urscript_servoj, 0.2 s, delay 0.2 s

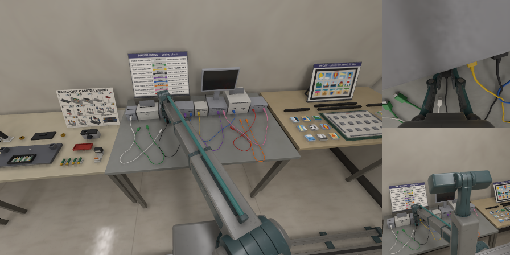R joints -18 86 185 198 -1 -84 36, 856 260 870, 3 -1 -100, -30 -95 0, 20. Torso joints 669. Base. Camera 34 162 1659, 68 -7 -73, -10 -100 0
servoj([-0.3183, 1.4979, 0.185, 0.198, -0.0232, -1.4701, 0.6238])
rq_move(201)
set_torso([0.669])
set_base([0.000, 0.000, 0.0000])

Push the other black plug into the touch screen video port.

servoj([-0.3182, 1.5057, 0.185, 0.198, -0.0233, -1.4780, 0.6236])
rq_move(255)
set_base([0.000, 0.000, -0.0004])
